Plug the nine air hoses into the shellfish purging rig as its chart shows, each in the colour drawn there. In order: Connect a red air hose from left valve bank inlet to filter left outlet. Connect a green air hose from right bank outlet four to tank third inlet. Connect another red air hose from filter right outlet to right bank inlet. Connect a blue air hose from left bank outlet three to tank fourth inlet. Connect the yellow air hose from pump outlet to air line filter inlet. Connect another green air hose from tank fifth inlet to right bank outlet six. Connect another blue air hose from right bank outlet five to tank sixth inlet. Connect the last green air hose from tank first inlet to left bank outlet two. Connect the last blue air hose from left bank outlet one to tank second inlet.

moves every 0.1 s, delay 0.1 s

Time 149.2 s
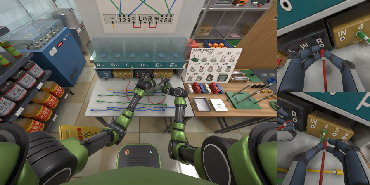C555 R551653393499535594591461516007t500492645i512519647m488512646e554653262 L521653404500542591591538483007t500508644i512480647m488487646e463644284 E500555

L499500505500499492500
L498500505500499492500
L498500504500499493500
L498500504500500490500
L498499505500500490500
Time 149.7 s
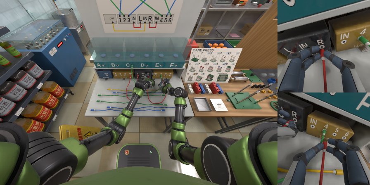C555 R551653393499535594591461516007t500492645i512519647m488512646e554653262 L520653407503542591595528484007t500508644i512480647m488487646e462644285 E500555

L499499505500500502500
L501500505500500518500
L503500504500500532500
L503501504500500533500
L500499504500500514500
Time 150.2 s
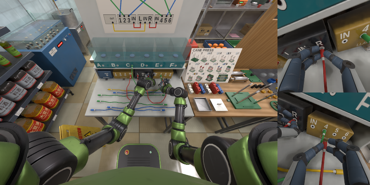C555 R551653393499535594591461516007t500492645i512519647m488512646e554653262 L521653409497542591589543484007t500508644i512480647m488487646e464643288 E500555

L497499504500500490500
L494498504500500471500
L493498505500499467500
L496499505500500486500
L500499505501500510500
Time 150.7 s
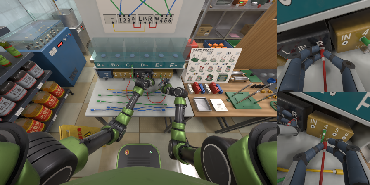C555 R551653393499535594591461516007t500492645i512519647m488512646e554653263 L520653409504543590595525484007t500508644i512480647m488487646e463643287 E500555

L502500504501500529500
L503500504501500531500
L500499504501500513500
L498498503500500492500
L496498502500500485500
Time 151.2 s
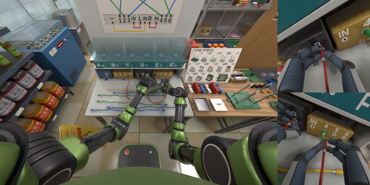C555 R551653393499535594591461516007t500492645i512519647m488512646e554653263 L521654409494542591586549483007t500507644i512480647m488487646e466641290 E500555

L496498500
L498498500501500496500
hold
hold
hold
